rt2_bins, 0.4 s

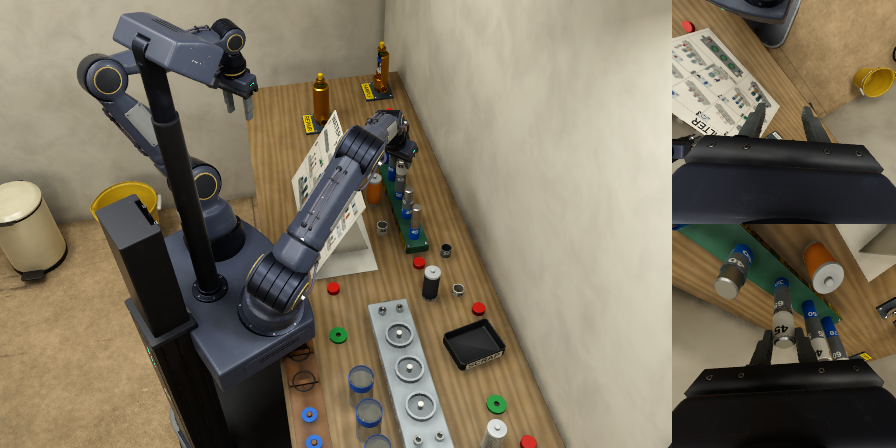R 647 68 174, 38 14 -91, -34 94 0, 31. L 261 299 393, 0 0 -100, -36 93 0, 52. Base. Camera -315 -980 1416, 39 56 -73, 81 -58 -2

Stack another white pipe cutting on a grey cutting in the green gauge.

0 128 128 123 128 128 128 135 128 128 128 128 128 128 134 128 128 128
